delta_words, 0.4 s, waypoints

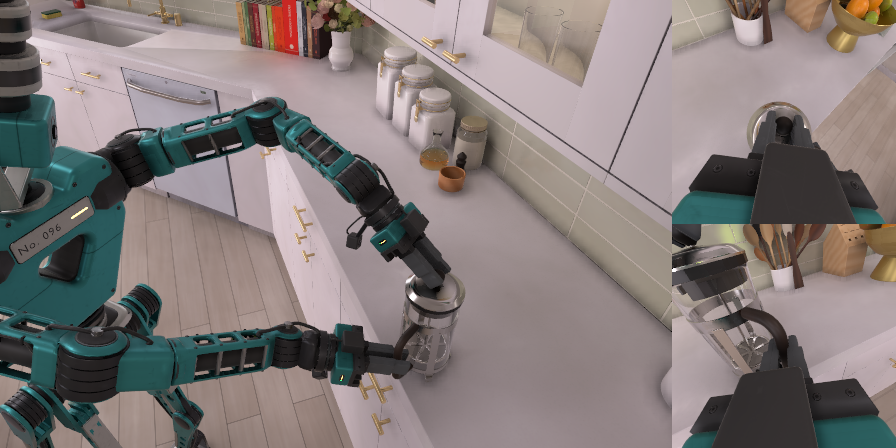R 112 718 511, 98 21 0, -1 1 -100, 14. L 170 577 586, 66 62 -43, -53 -2 -85, 24. Camera 814, 0 62 78, 100 0 0

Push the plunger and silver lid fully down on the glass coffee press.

R near 1 tipnear 1 open 29 L down 4 tipaway 1 open 32
